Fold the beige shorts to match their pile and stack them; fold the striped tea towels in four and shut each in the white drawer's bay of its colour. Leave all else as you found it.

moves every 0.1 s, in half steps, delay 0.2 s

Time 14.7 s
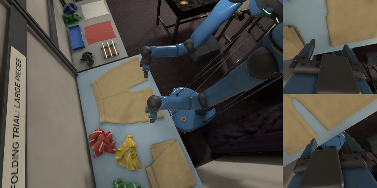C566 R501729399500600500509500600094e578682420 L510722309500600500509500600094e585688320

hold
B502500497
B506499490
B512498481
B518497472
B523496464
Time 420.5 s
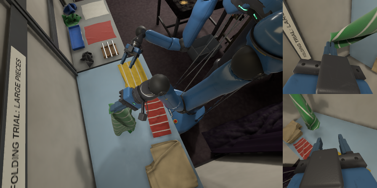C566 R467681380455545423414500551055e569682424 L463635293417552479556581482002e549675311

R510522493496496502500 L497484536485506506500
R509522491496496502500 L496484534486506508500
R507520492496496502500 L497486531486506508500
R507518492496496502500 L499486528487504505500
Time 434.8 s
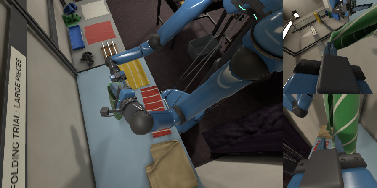C566 R468686334544514411411500455031e517658408 L465626317446535577469577444002e541668294

R513502473
R513502475
R512504475
R513502477
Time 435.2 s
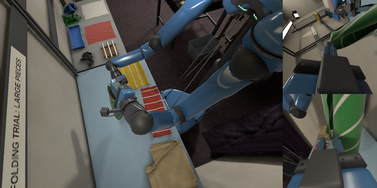C566 R471686328545514412411500454031e518658405 L465626317446535577469577444002e541668294

R512502480
R510504481
R509502484
R508502489
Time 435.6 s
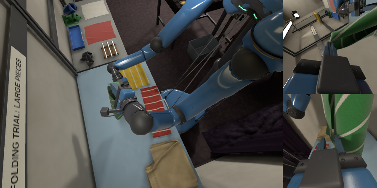C566 R473687323545514412411500455031e519659403 L465626317446535577469577444002e541668294

R505502493
hold
hold
hold
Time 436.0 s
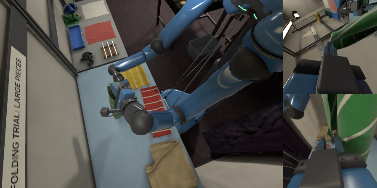C566 R475688321545514412411500455031e520659401 L465626317446535577469577444002e541668294

hold
hold
hold
hold
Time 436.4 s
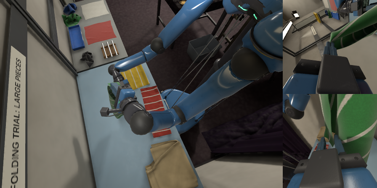C566 R475688321545514412411500455031e520659401 L465626317446535577469577444002e541668294

R503500496500500500496
R502500492500500500489
R502500492
R502500495
